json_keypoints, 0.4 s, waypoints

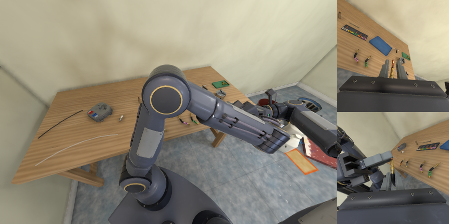R 489 -23 250, -49 85 -22, 77 30 -56, 12. L 482 26 286, 73 57 -39, 68 -52 52, 20. Camera 38 42 656, 54 37 -75, 56 -83 0
{"right": {"points": [547.0, -124.4, 276.0, 476.4, -27.7, 258.5, 501.0, -18.2, 240.9]}, "left": {"points": [394.6, -41.8, 332.0, 495.5, 15.9, 296.2, 468.3, 36.6, 275.4]}}

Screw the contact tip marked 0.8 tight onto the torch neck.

{"right": {"points": [546.9, -124.2, 276.1, 480.9, -25.7, 255.4, 496.4, -19.6, 244.3]}, "left": {"points": [398.8, 0.6, 367.1, 497.1, 20.3, 298.2, 470.1, 41.1, 277.3]}}
